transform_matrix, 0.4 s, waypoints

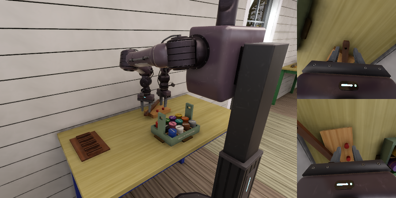R 525 -112 70, 0 0 -100, -100 -1 0, 36. L 530 47 68, 0 0 -100, 86 52 0, 44. Base. Camera -340 669 575, 75 -55 -37, -60 -80 0
right matrix: 0.008 -1.000 0.001 0.525 -1.000 -0.008 0.004 -0.112 -0.004 -0.002 -1.000 0.070; gripper: 0.036
left matrix: -0.518 0.855 0.002 0.530 0.855 0.518 0.001 0.047 0.000 0.002 -1.000 0.068; gripper: 0.044
base: 0.000 0.000 0.000

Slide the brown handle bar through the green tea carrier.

right matrix: 0.008 -1.000 0.001 0.525 -1.000 -0.008 0.004 -0.112 -0.004 -0.001 -1.000 0.070
left matrix: -0.518 0.855 0.000 0.526 0.855 0.518 0.002 0.048 0.002 0.001 -1.000 0.036
